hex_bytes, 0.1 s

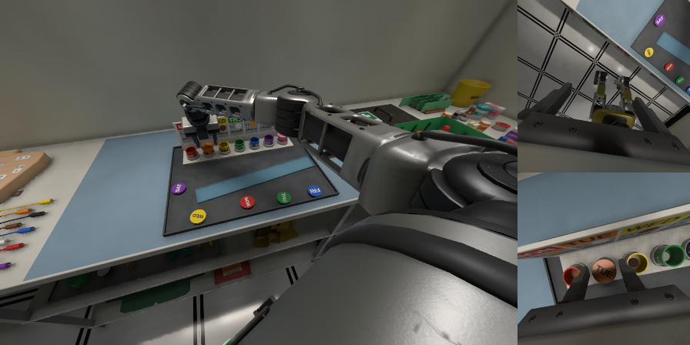R -196 388 536, -9 94 33, 97 0 26, 53. L -282 88 40, 0 100 0, 80 0 60, 110. Base. Head -37 46. Camera 461, 0 72 70, 100 0 0

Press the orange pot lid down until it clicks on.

800800800800800800841800800800800800800000800800800800800
